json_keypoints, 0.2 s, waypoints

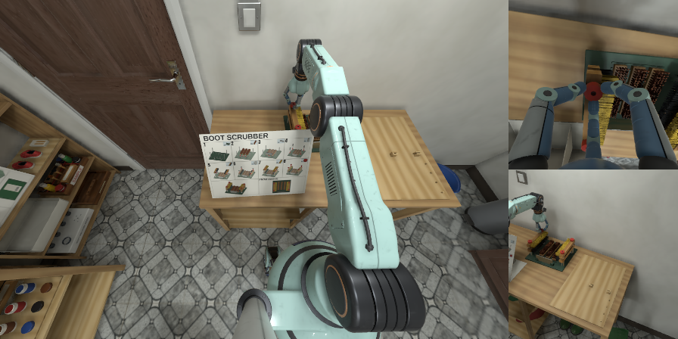R 725 13 147, 8 0 -100, -38 -93 -3, 25, tips 0 -21 146, 18 11 146, -17 11 146. Base. Head 0 62. Camera 34 210 741, 47 0 -88, 0 -100 0
{"arm": {"points": [714.8, 13.4, 267.0, 733.1, 34.4, 148.1, 716.0, -7.6, 146.7], "thumb": [0.0, -20.8, 146.4], "index": [17.9, 11.5, 146.3], "middle": [-17.0, 10.6, 146.1]}, "base": [0.0, 0.0, 0.000], "head": [0.001, 1.082]}

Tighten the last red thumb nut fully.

{"arm": {"points": [715.2, 14.1, 267.3, 734.6, 37.8, 148.5, 715.6, -9.5, 146.9], "thumb": [0.0, -24.2, 146.6], "index": [21.2, 13.7, 146.4], "middle": [-20.3, 11.9, 146.2]}, "base": [0.0, -0.3, 0.000], "head": [-0.002, 1.077]}
